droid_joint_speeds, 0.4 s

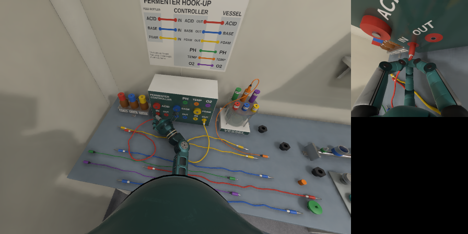R joints 6 2 90 111 -46 75, 579 115 57, 74 55 -39, -28 -27 -92, 0, tips 0 -9 153, 3 2 151, -7 4 152. Torso joints 657. Base. Camera 102 4 695, 62 -1 -79, -1 -100 0

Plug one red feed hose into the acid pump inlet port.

[-0.08, -0.13, 0.12, 0.03, 0.07, -0.06, 0.94, 0.000, -0.092, 0.045, 0.109, 0.060, 0.072, -0.099, 0.057, 0.068, 0.000, 0.000, 0.000, -0.003]
